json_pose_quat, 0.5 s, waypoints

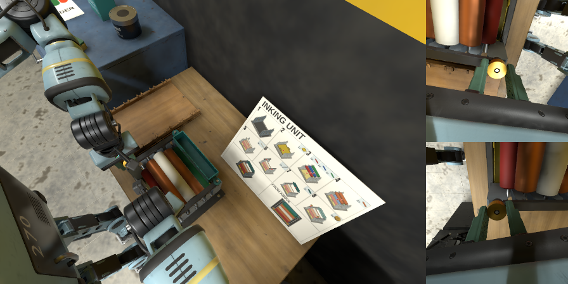R 310 -175 146, 0 0 -100, 98 22 0, 29. L 310 47 146, 0 0 -100, -100 3 0, 29. Base. Camera 355 -276 744, 31 32 -89, 77 -64 4
{"right": {"position": [0.310, -0.175, 0.146], "rotation": [0.000, 0.626, 0.780, -0.001], "gripper": 0.029}, "left": {"position": [0.310, 0.047, 0.146], "rotation": [0.000, 0.696, -0.718, 0.000], "gripper": 0.029}, "base": [0.000, 0.000, 0.000]}

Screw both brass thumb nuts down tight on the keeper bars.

{"right": {"position": [0.310, -0.175, 0.147], "rotation": [0.001, 0.605, 0.796, -0.001], "gripper": 0.044}, "left": {"rotation": [0.000, 0.718, -0.697, 0.000], "gripper": 0.044}}
